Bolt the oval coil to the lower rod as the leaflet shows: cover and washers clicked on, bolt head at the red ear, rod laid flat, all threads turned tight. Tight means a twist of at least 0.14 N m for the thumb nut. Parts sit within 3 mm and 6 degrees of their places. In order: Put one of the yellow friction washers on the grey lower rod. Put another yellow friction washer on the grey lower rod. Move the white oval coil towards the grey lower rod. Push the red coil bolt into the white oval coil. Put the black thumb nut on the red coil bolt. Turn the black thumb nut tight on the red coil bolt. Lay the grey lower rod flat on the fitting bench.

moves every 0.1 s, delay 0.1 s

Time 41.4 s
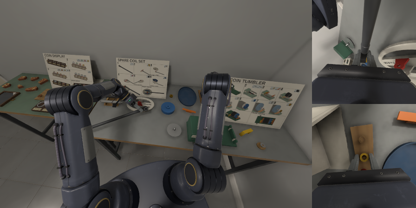C550 R596665387507599491401508513026e556572330 L474646356566571475466558574017e432565303

hold
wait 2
R498494498
R495489497501498500500
R491490495501486501500
R487494493500473502500
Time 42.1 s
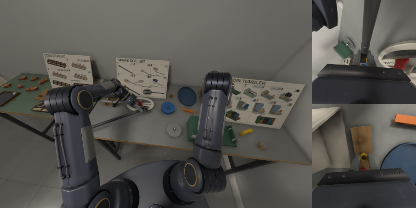C550 R595662386507599493401508510025e556570329 L474646356566571475466558574017e432565303

R487497492500467503500
R488499493500466503500
R489499494500466503500
R489499494500466503500
R489499494500466503500
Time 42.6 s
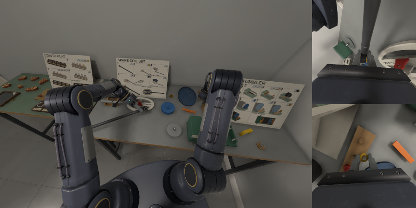C550 R589661383506600497413503452025e557564323 L474646356566571475466558574017e432565303

R489499494501466503500
R489499493501466503500
R488500493500467503500
R488504493500469502500
R489509494500475502500
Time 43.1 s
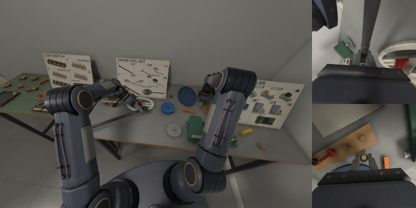C550 R583662380502600500458500409025e561560318 L474646356566571475466558575017e432565303

R494510496500486502500
R498510498500495501500
R499506499
R499501499500500499515
hold
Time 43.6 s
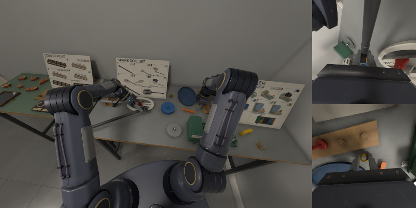C550 R581666379500600500475500403025e563561319 L474646356566571475466558574017e432565303

R499499498
Re504501499
hold
hold
hold
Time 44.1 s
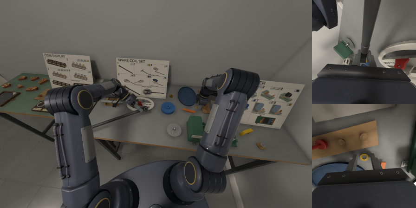C550 R581666379501600500475500403040e564561318 L474646356566571475466558574017e432565303

R498501500
R496503500
R496503500
R498502499
R500502499
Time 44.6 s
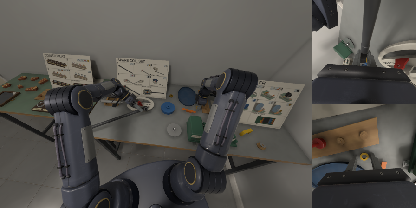C550 R580668380501600499475500403040e564561319 L474646356566571475466558574017e432565303

R500502499
hold
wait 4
R500500498
R500498498500500500460
hold
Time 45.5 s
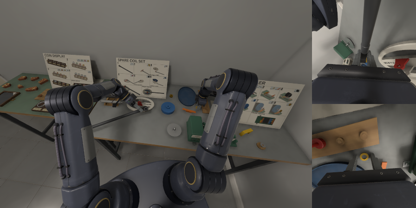C550 R580668379500600500475500403041e564561319 L474646356566571475466558574017e432565303

hold
hold
hold
hold
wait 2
R489477495501493501500 L483499493493491496500
